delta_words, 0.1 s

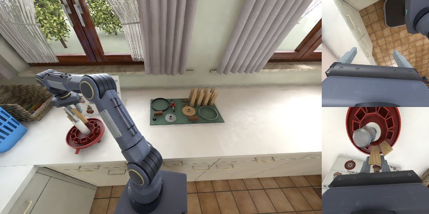R -505 487 430, 0 100 -1, -94 0 -35, 27. L -494 279 -176, 1 100 0, 92 -1 -39, 110. Base. Head -82 46. Camera 663, 0 72 69, 100 0 0

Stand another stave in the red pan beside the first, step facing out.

R down 10 close 27 L right 0 B500500500 E501500
